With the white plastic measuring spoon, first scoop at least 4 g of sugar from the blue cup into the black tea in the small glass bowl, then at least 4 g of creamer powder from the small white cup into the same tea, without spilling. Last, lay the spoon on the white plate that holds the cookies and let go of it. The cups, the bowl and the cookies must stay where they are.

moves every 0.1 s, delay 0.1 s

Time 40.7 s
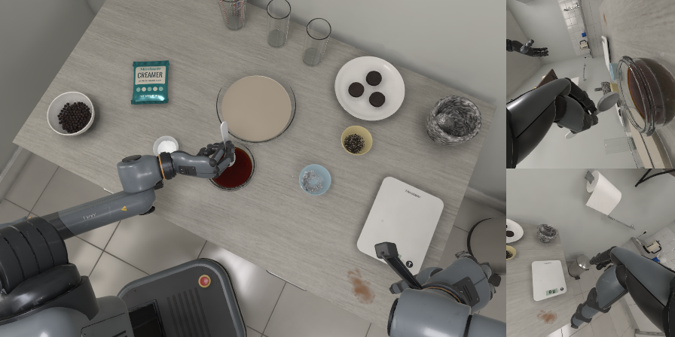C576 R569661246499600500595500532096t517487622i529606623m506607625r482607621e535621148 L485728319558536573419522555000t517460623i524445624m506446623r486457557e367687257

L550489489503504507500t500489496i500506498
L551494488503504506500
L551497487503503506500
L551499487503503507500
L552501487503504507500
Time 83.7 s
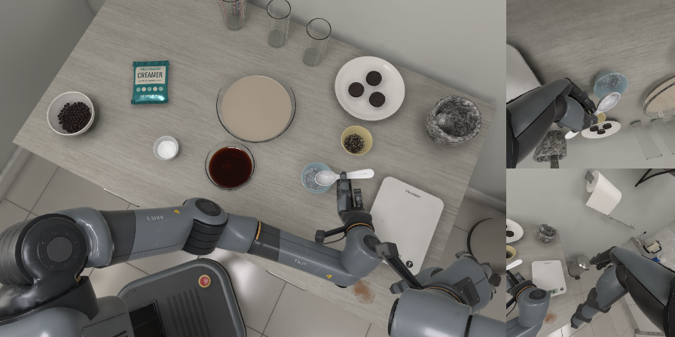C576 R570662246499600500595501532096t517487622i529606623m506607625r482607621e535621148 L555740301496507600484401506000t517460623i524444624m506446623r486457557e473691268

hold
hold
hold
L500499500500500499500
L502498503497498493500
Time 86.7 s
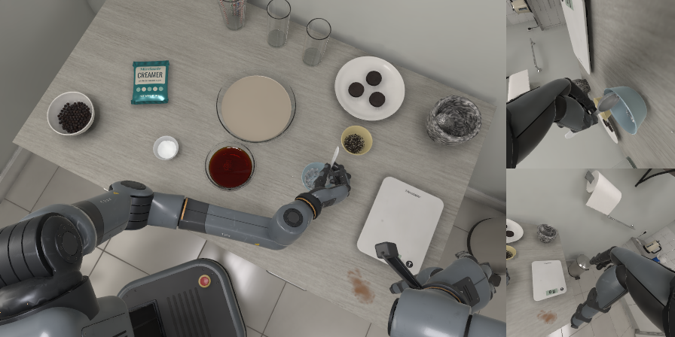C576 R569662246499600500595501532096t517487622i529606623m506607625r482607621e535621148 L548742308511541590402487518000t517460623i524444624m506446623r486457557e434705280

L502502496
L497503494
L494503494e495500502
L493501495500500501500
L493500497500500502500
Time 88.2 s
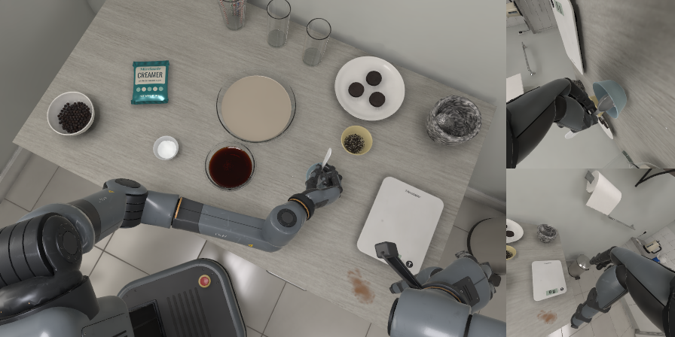C576 R570662246499600500595501532096t517487622i529606623m506607625r482607621e535621148 L541744308507541591404477518000t517460623i524444624m506446623r486457557e429705281

L498498501501500505500
L498499500501499506500
L499499500502499508500
L501499499502500511500
L503498499502500513500
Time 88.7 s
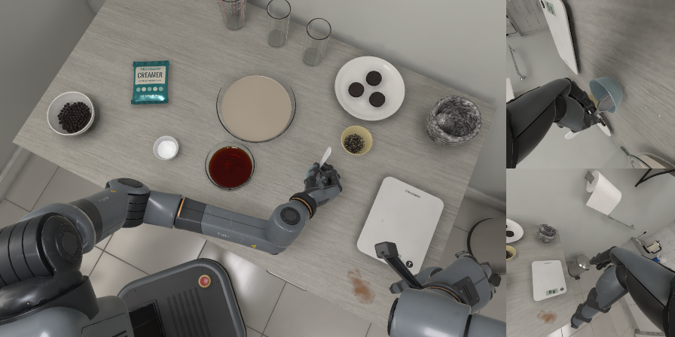C576 R569662246499600500595501532096t517487622i529606623m506607625r482607621e535621148 L540743309502539592408465517000t517460623i524444624m506446623r486457557e433705281

L504498499503500513500
L504498499503500513500
L504499499502500513500
L504498498502500512500
L504498498502500511500
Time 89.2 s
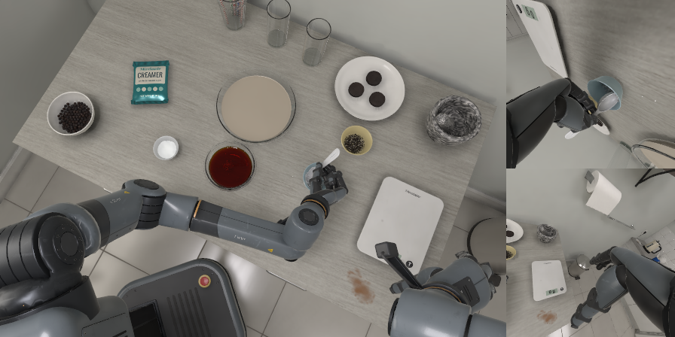C576 R570662246499600500595501532096t517487622i529606623m506607625r482607621e535621148 L542742308493534594420442515000t517460623i524444624m506446623r486457557e443703280

L504498499502501511500
L504499499502501510500
L504499498502502509500
L506498497502502510500
L508498497502503510500
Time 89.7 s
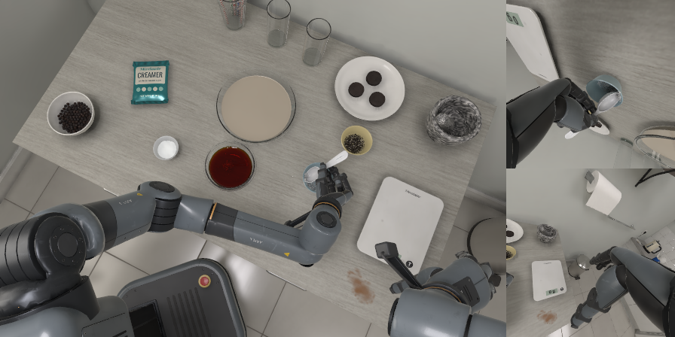C576 R570662246499600500595501532096t517487622i529606623m506607625r482607621e535621149 L544742308489528595433427514000t517460623i524444624m506446623r486457557e451701278

L510498496502504510500
L510498495502504510500
L510497495503505511500
L509498495504505513500
L507499495504504513500
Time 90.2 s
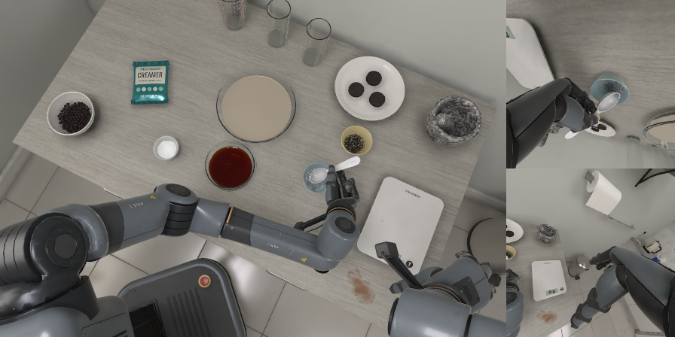C576 R569662246499600500595501532096t517487622i529606623m506607625r482607621e535621148 L550740305492521598451414514000t517460623i524444624m506446623r486457557e461697276

L506499496503503511500
L505500497503503509500
L505500497503503509500
L504500497503502509500
L504500497504502509500
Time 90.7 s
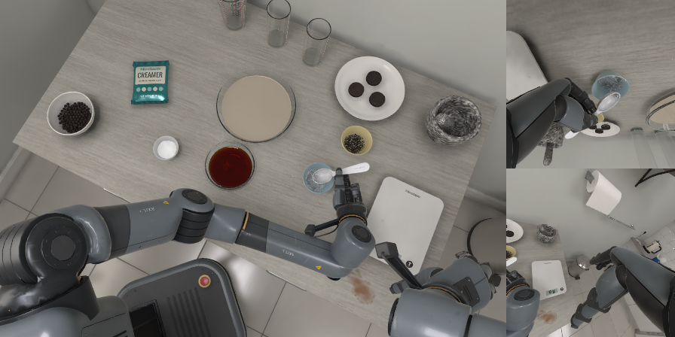C576 R569662246499600500595501532096t517487622i529606623m506607625r482607621e535621148 L553740304494513599470405510000t517460623i524444624m506446623r486457557e468694272

L504500496504503509500
L503500497503503509500
L502500499502502506500
hold
hold
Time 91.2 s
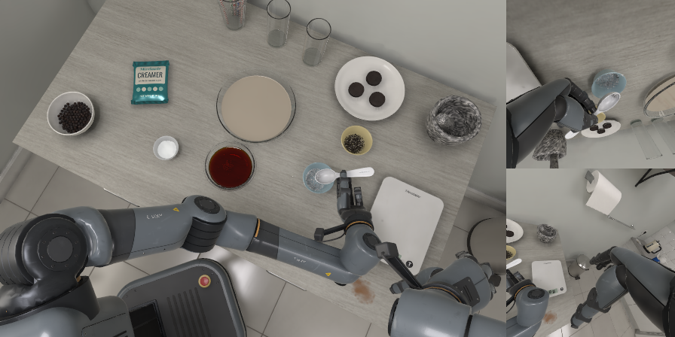C576 R570662246499600500595501532096t517487622i529606623m506607625r482607621e535621148 L555740302497506600484401506000t517460623i524444624m506446623r486457557e473691269

hold
hold
hold
hold
hold
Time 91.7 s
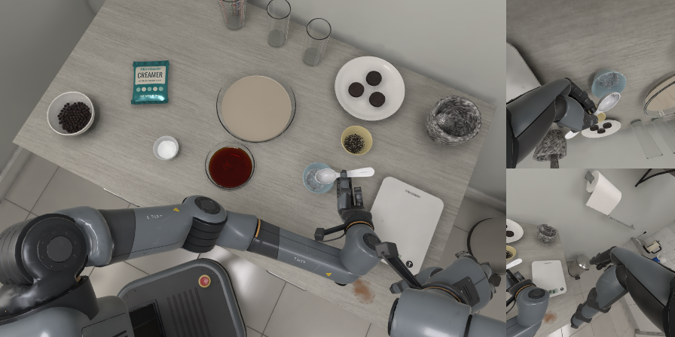C576 R570662246499600500595501532096t517487622i529606623m506607625r482607621e535621148 L555740302497506600484401506000t517460623i524444624m506446623r486457557e473691269

L502498498497504494500
L503497496494507488500
L502496496493509486500
L500496496493510486500
L497497497492510487500
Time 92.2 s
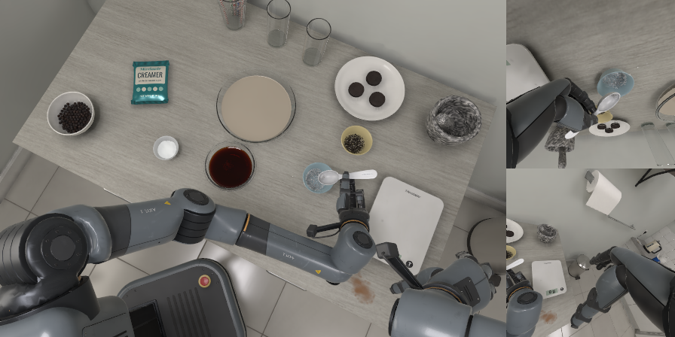C576 R569662246499600500595501532096t517487622i529606623m506607625r482607621e535621148 L556739301510515598469406517000t517460623i524444624m506446623r486457557e462697276

L495498497492510488500
L493498497492510488500
L493498498491510488500
L493498499491510488500
L493499499491510489500
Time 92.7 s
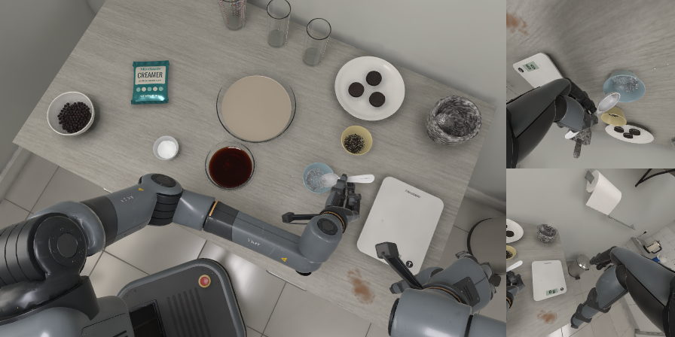C576 R569662246499600500595501532096t517487622i529606623m506607625r482607621e535621148 L554738299533526591453421539000t517460623i524444624m506446623r486457557e443701285

L493500500490510490500
L493501501489510490500
L493502501489510490500
L493502502489511490500
L494502503488511491500
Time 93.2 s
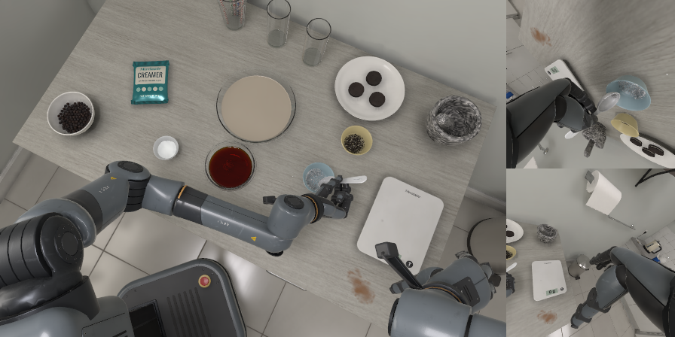C576 R569662246499600500595501532096t517487622i529606623m506607625r482607621e535621148 L551738298555534577449441563000t517460623i524444624m506446623r486457557e427700292

L494503504488510492500
L494504504488510492500
L495504504488510493500
L497502503492506496500
hold
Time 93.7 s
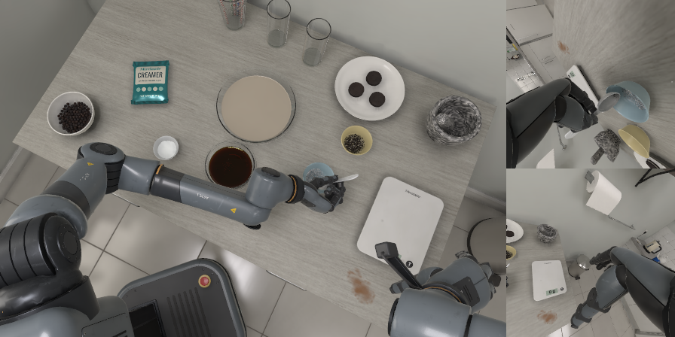C576 R569662246499600500595501532096t517487622i529606623m506607625r482607621e535621148 L549740300572539557455464582000t517460623i524444624m506446623r486457557e418693300

hold
L500500500
hold
L499502502498502498500
L498506504492505496500
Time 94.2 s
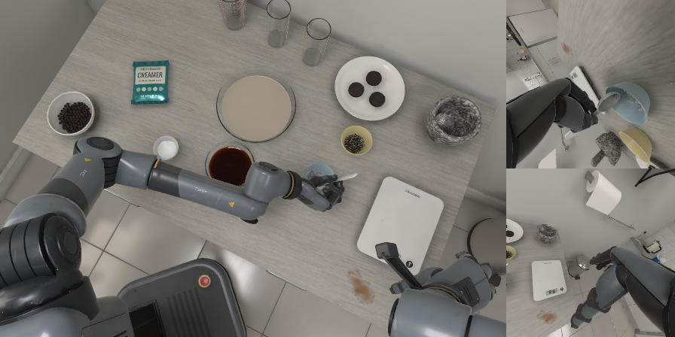C576 R570662246499600500595501532096t517487622i529606623m506607625r482607621e535621148 L549740300573540555456466583000t517460623i524444624m506446623r486457557e418693301

L497507503489506495500
L500504498493504496500
L503501494497501499500
L504500491499500500500
L502500494
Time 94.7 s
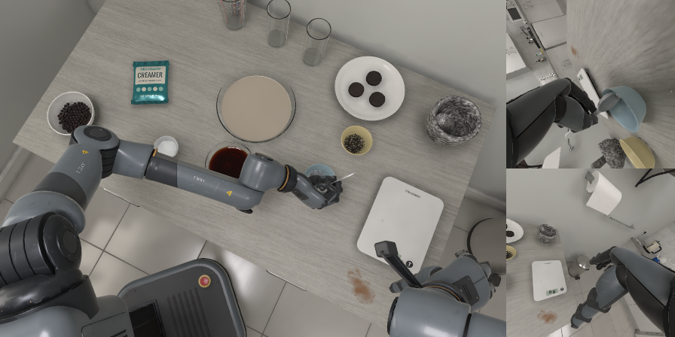C576 R569662246499600500595501532096t517487622i529606623m506607625r482607621e535621149 L549743299579541546459479589000t517460623i524444624m506446623r486457557e418690304

L499503501499500499500
L498504505498500499500
L498505506
L498503505
L497502506
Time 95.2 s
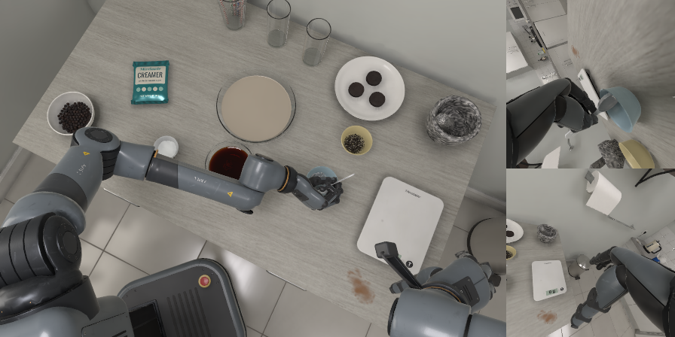C576 R569662246499600500595501532096t517487622i529606623m506607625r482607621e535621148 L548745300579541545459481589000t517460623i524444624m506446623r486457557e418689304

L496501507
L496500507
L497500508
L497500508501500501500
L497499507502500501500
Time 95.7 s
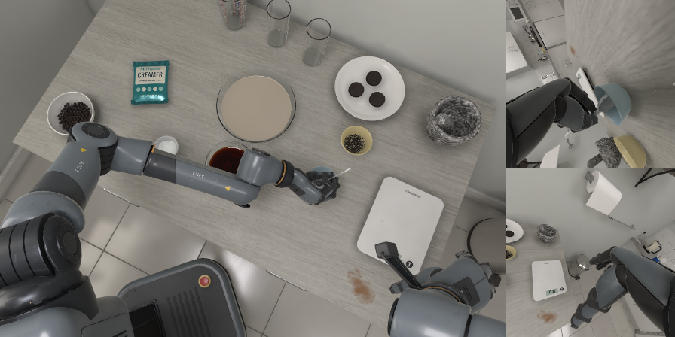C576 R569662246499600500595501532096t517487622i529606623m506607625r482607621e535621148 L547745304579541545459480589000t517460623i524444624m506446623r486457557e417687307

L497498505504500501500
L497498505504500502500
L498498505504500502500
L499497504505500502500
L499498502507500503500
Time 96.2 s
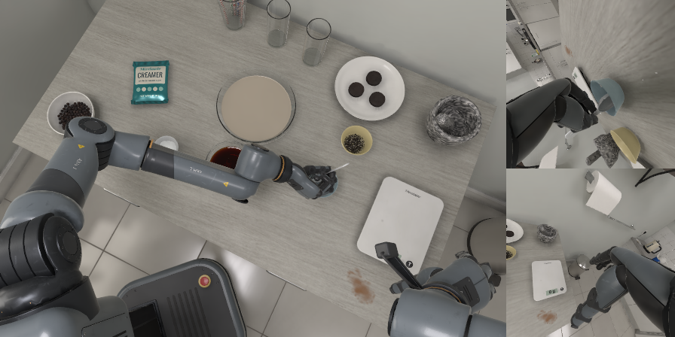C576 R569662246499600500595501532096t517487622i529606623m506607625r482607621e535621148 L545744307578540548460473587000t517460623i524444624m506446623r486457557e417685308

L500498500509500504500
L501497498511500505500
L501497496512500505500
L501498496512500505500
L501499496512499505500
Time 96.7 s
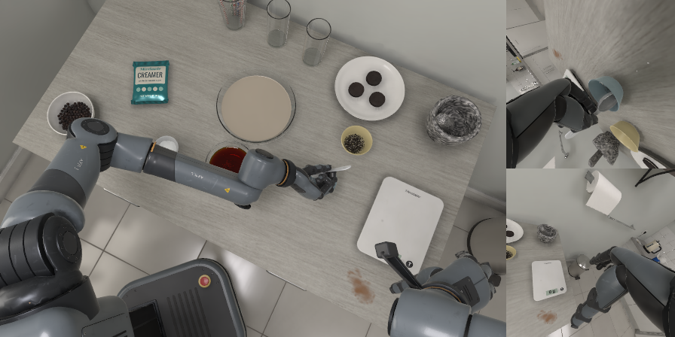C576 R569662246499600500595501532096t517487622i529606623m506607625r482607621e535621148 L545743306575537555463453580000t517460623i524444624m506446623r486457557e418687307

L502498496511499505500
L502498496511500505500
L502498496511499505500
L502499496510498504500e508507493
L503498497509498504500e508507493
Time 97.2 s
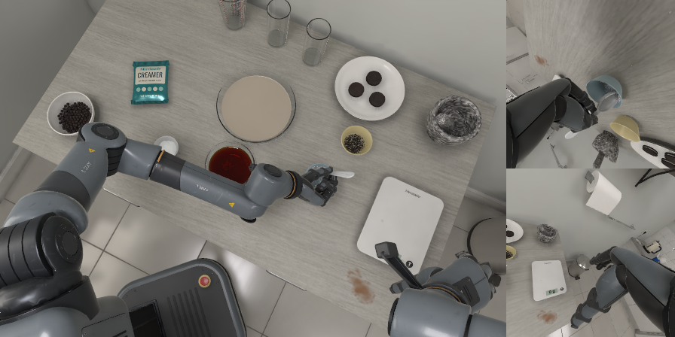C576 R569662246499600500595501532096t517487622i529606623m506607625r482607621e535620148 L546742305570531564468434568000t517460623i524444624m506446623r486457557e423689305

L503499496508497504500
L504499493509497505500
L505499492510496505500
L506498492509495504500
L507497491509494505500
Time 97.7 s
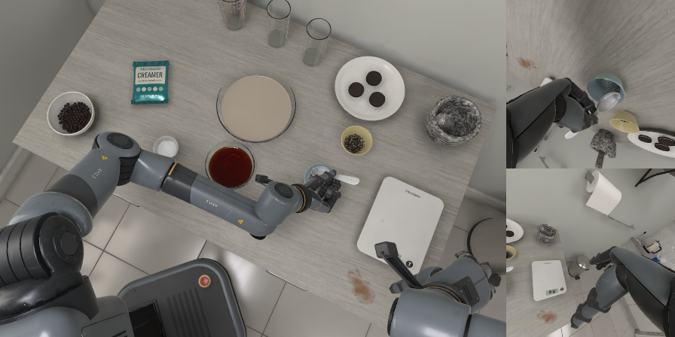C576 R569662246499600500595501532096t517487622i529606623m506607625r482607621e535621148 L548741302564525573471421553000t517460623i524444624m506446623r486457557e431693300

L507497492511494507500
L506498493512494507500
L505499494510495506500
L505500495509496506500
L504500496509497506500
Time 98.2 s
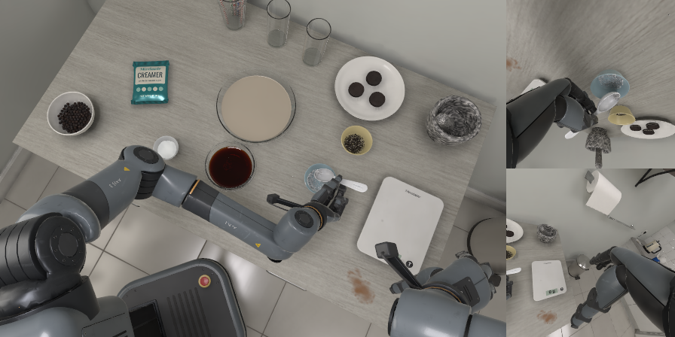C576 R570662246499600500595501532096t517487622i529606623m506607625r482607621e535621148 L552740299554516583476409534000t517460623i524444624m506446623r486457557e443695294

L504500496508497506500
L504500497508497506500
L504500497508497506500
L503501497508496506500
L503500497506497505500
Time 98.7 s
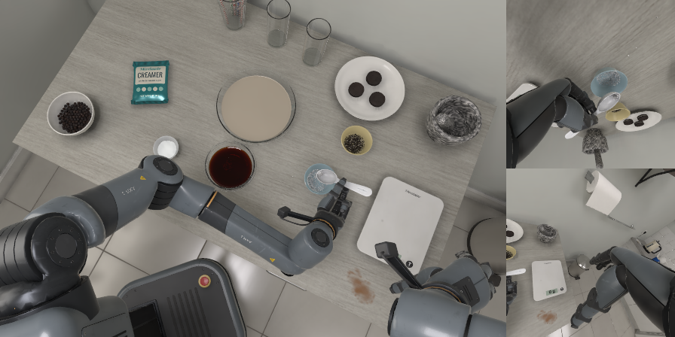C576 R569662246499600500595501532096t517487622i529606623m506607625r482607621e535621149 L554740297547509588486402517000t517460623i524444624m506446623r486457557e452696289

L502500498503499502500
hold
hold
hold
hold
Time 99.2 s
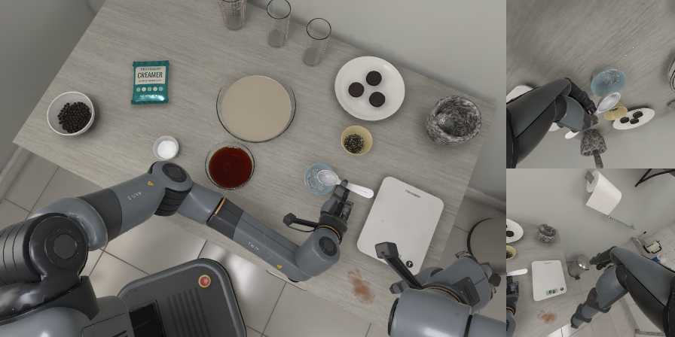C576 R569662246499600500595501532096t517487622i529606623m506607625r482607621e535621148 L554740296546506589489401513000t517460623i524444624m506446623r486457557e454696287

hold
L484489499500505500500
L467479499499510500500
L457482500499512499500
L453488501499511499500
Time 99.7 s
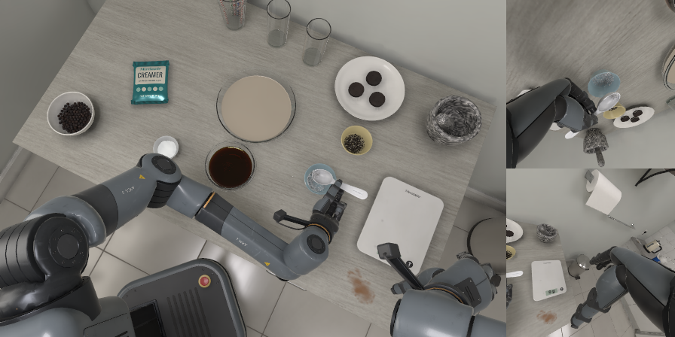C576 R570662246499600500595501532096t517487622i529606623m506607625r482607621e535621148 L546734296554507584490402515000t517460623i524444624m506446623r486457557e440695297

L452493501498511499500
L453496501497510498500
L453498502496510498500
L453498503495510498500
L453498503494510497500
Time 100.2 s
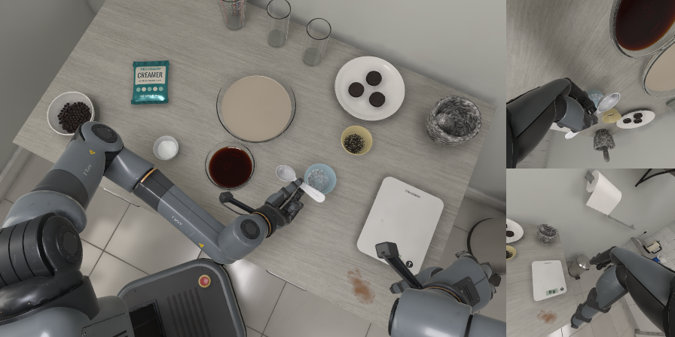C576 R570662246499600500595501532096t517487622i529606623m506607625r482607621e535621148 L520731296570510571491403523000t517460623i524444624m506446623r486457557e410682309

L453498504492510497500
L456498505489510497500
L460498506487510497500
L467497506485509497500
L474496506484508497500
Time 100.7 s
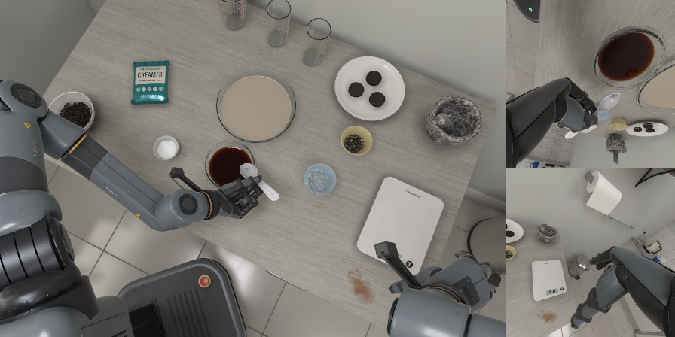C576 R569662246499600500595501532096t517487622i529606623m506607625r482607621e535621148 L496730298583518553491411544000t517460623i524444624m506446623r486457557e389651316

L483497507483506498500
L490497509483504499500
L495497513483502500500
L499498515483501501500
L501498515482500501500
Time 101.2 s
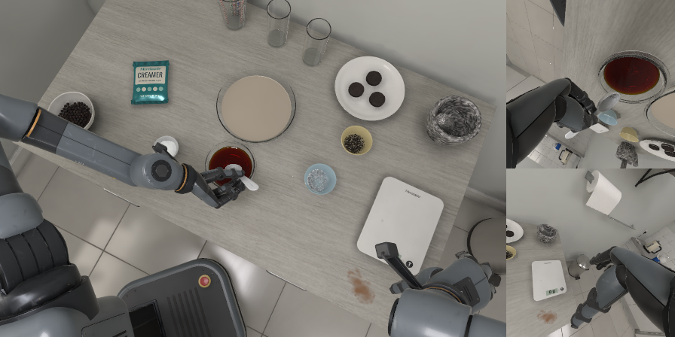C576 R569662246499600500595501532096t517487622i529606623m506607625r482607621e535621148 L489729302587532538494430571000t517460623i524444624m506446623r486457557e378643310

L502498515482499501500
L502499515482499501500
L502500514482499502500
L501500512482498502500
L501501512483498502500
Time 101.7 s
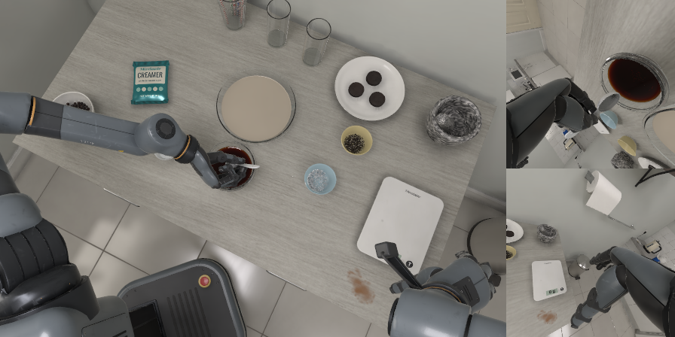C576 R569662246499600500595501532096t517487622i529606623m506607625r482607621e535621148 L490729310585546526495459591000t517460623i524444624m506446623r486457557e379645310

L501502512483498502500
L502502512482498501500
L501502512482498501500
L501502511482498501500
L500503511482497501500
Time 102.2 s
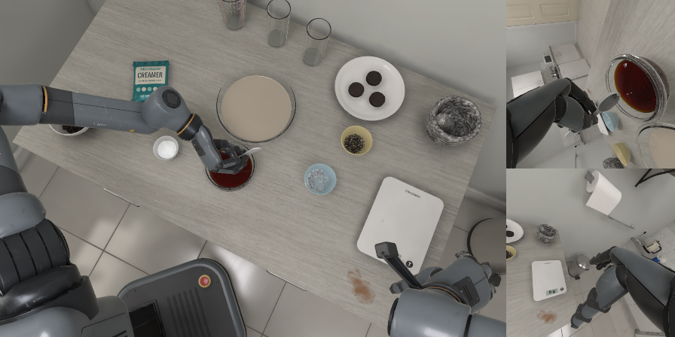C576 R569662246499600500595500532096t517487622i529606623m506607625r482607621e535621148 L490730316583554512491492599000t517460623i524444624m506446623r486457557e383650313

L500503511483497501500
L500504511483497501500
L500504510483497501500
L500502506490498500500
L500500502497499500500
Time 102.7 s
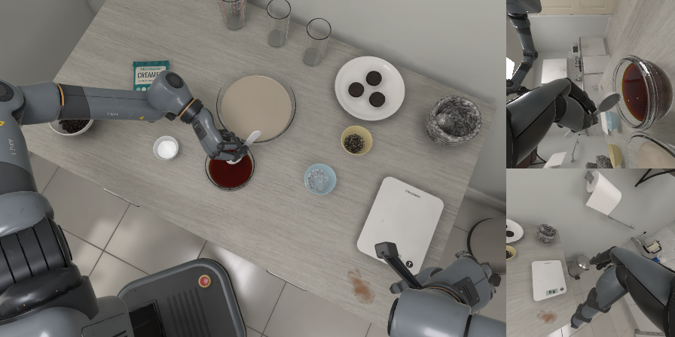C576 R569662246499600500595501532096t517487622i529606623m506607625r482607621e535621148 L490732321582557498486524596000t517460623i524444624m506446623r486457557e388657314

L500500500
hold
hold
hold
hold
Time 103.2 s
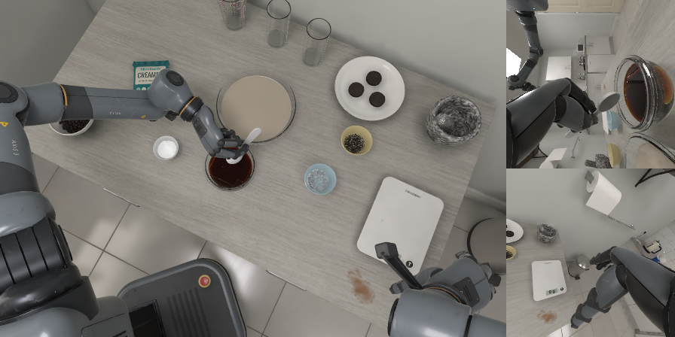C576 R569662246499600500595501532096t517487622i529606623m506607625r482607621e535621148 L490732321582557498486525596000t517460623i524444624m506446623r486457557e388657314

hold
hold
hold
L496493499503507499500
L491486497505514498500
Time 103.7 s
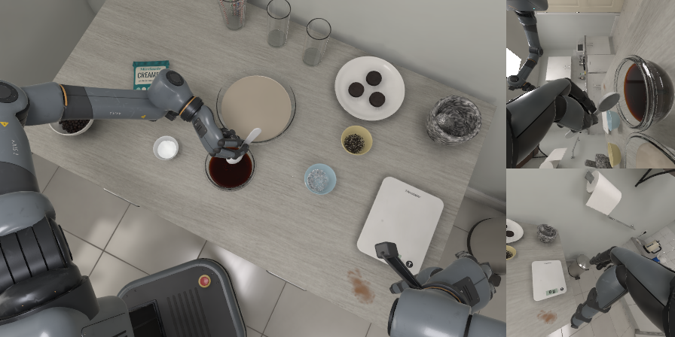C576 R569662246499600500595501532096t517487622i529606623m506607625r482607621e535621148 L490732321582557497487524596000t517460623i524444624m506446623r486457557e388655314

L486487497506517498500
L482491498506517498500
L479493499505516497500
L477495499505516496500
L475497500506517496500
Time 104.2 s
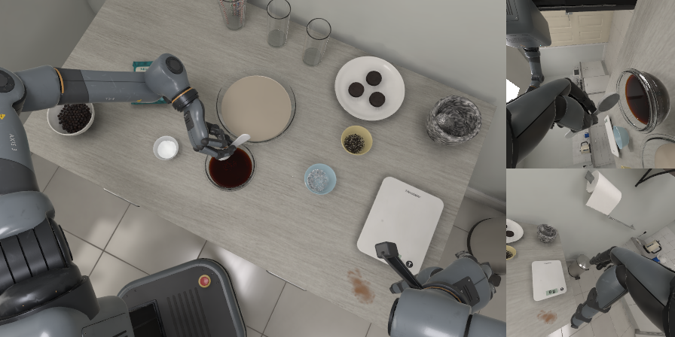C576 R570662246499600500595501532096t517487622i529606623m506607625r482607621e535621148 L480726319581554478518513598000t517460623i524444624m506446623r486457557e390648317

L474498500505517496500
L473500500505516496500
L473501500505516496500
L472501501504517495500
L471502501504517495500
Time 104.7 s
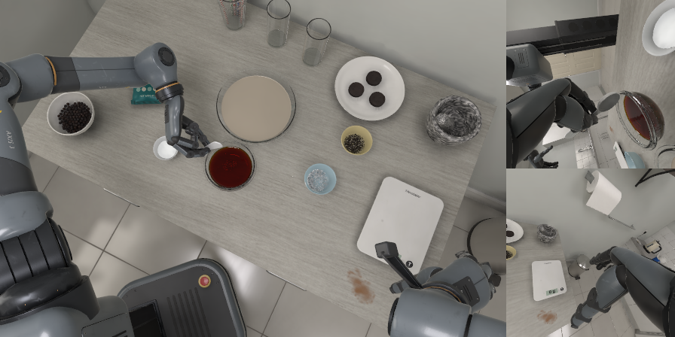C576 R569662246499600500595501532096t517487622i529606623m506607625r482607621e535621148 L465725319576550459548501588000t517460623i524444624m506446623r486457557e390644317

L471503502504516495500
L471504502503516494500
L470506502503517494500
L471507502503517494500
L472507503503516494500
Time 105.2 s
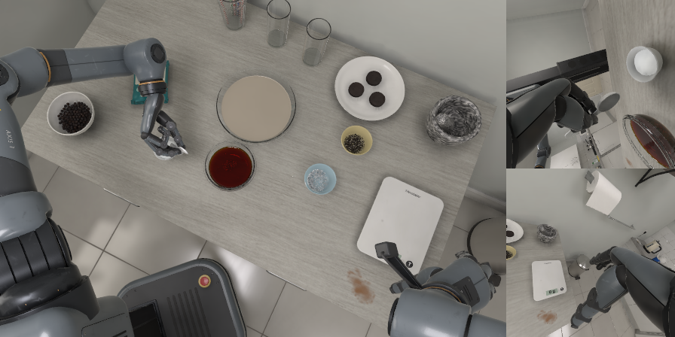C576 R569662246499600500595501532096t517487622i529606623m506607625r482607621e535621148 L449727319565546439572488569000t517460623i524444624m506446623r486457557e391643318

L473509503502516494500
L477513502502516494500
L483514502501515494500
L490509501501510496500
hold
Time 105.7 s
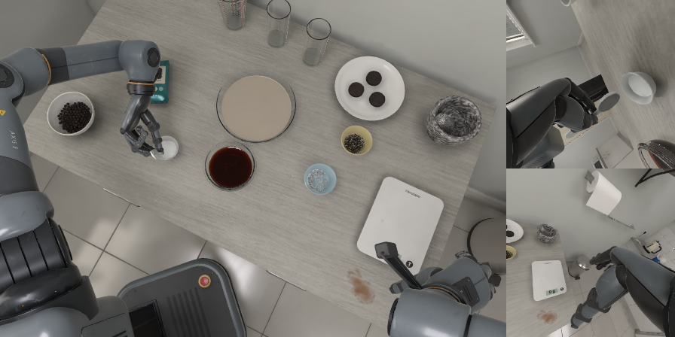C576 R569662246499600500595501532096t517487622i529606623m506607625r482607621e535621148 L436733320551541424586477546000t517460623i524444624m506446623r486457557e391647318

L500500500
L500499500500500501500
hold
L500500500
hold
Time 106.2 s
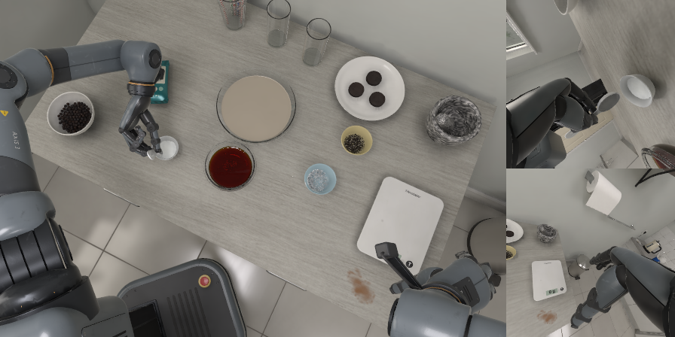C576 R569662246499600500595501532096t517487622i529606623m506607625r482607621e535621148 L435733320550541424587477544000t517460623i524444624m506446623r486457557e392647318

hold
hold
L499513502498503505500
L499525505496506509500
L502524504497505507500
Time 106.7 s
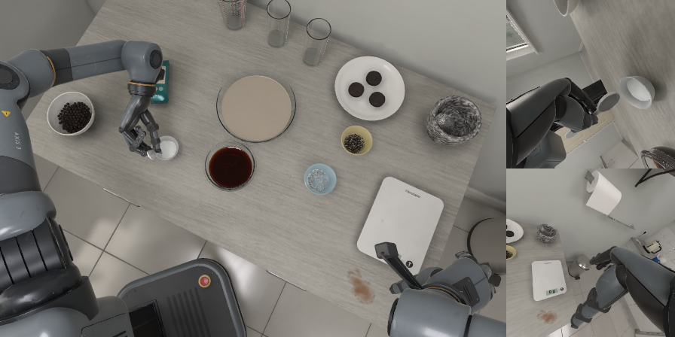C576 R569661246499600501595500532096t517487622i529606623m506607625r482607621e535621148 L435737320545542421589482542000t517460623i524444624m506446623r486457557e396655318

L504517502
L503510501501500500500
L502506500501500498500
L501504500502500497500
L502503500503500496500
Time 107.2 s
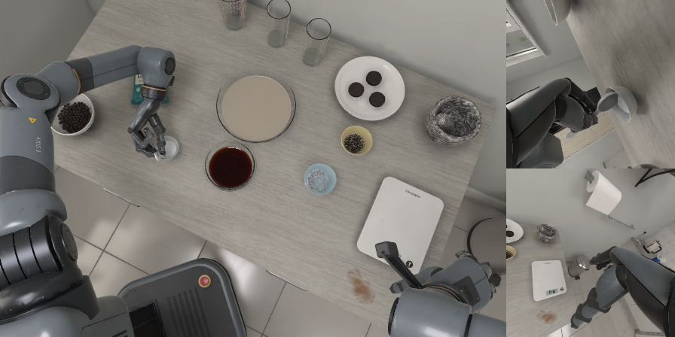C576 R569662246499600500595500532096t517487622i529606623m506607625r482607621e535621148 L436744321542542419591485539000t517460623i524444624m506446623r486457557e399661317

L502502501504500493500
L501501501504500491500
L502500501504500492500
L503500501504500493500
L504500502503500493500
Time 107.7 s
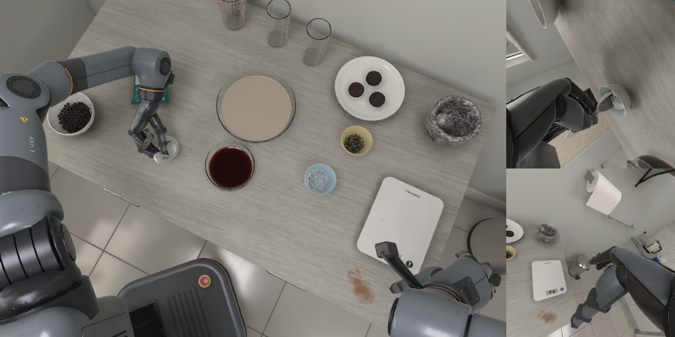C576 R569662246499600500595501532096t517487622i529606623m506607625r482607621e535621149 L437745322547542422588470537000t517460623i524444624m506446623r486457557e395657317

L504500502503500492500
L502500501504500491500
L500500500505500490500
L499499499506500489500
L498499499506500488500
